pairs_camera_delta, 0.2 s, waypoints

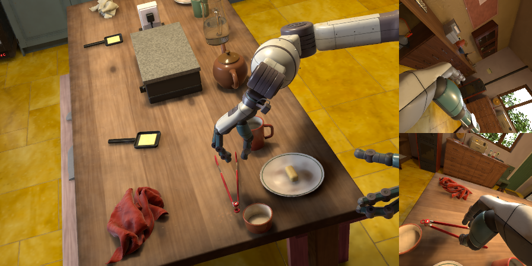R 110 66 1549, 18 86 47, -97 9 21, 28, tips 22 35 152, 30 82 154, 6 85 154. L 366 101 1148, -98 0 22, 15 -73 67, 119, tips 21 13 152, 30 -130 154, 6 -130 154. Camera 1153, -15 -77 -62

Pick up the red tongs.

R: position x=+58 y=-16 z=-30 rotation rx=-12.3 ry=-2.8 rz=-2.1 grip=+3 thumb thumb_x=+0 thumb_y=-2 thumb_z=+1 index index_x=+0 index_y=+2 index_z=+1 middle middle_x=+0 middle_y=-1 middle_z=+1 | L: position x=+0 y=+0 z=+0 rotation rx=+0.0 ry=-0.1 rz=-0.1
